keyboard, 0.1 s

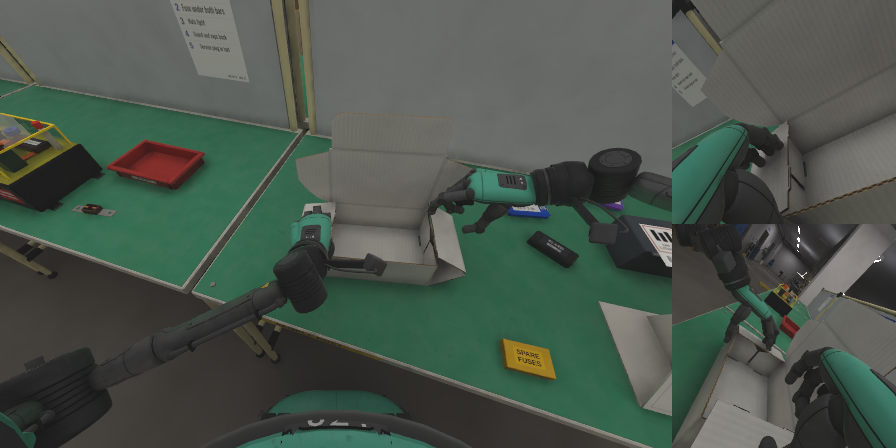R 220 375 317, -38 91 12, -88 -40 24, 42, tips 18 10 117, 16 88 120, 5 46 94, -9 38 78, -21 38 64. L -21 453 318, 9 94 33, 6 33 -94, 92, tips 14 3 125, 21 -103 124, 4 -105 124, -13 -96 121, -27 -96 107. Base. Head 0 46. Camera 529, 0 77 63, 100 0 0

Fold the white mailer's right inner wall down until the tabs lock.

R> z52 thumb 4 -2 0 index 2 4 -1 middle 0 12 2 ring -1 24 2 little -4 34 4 L> x15
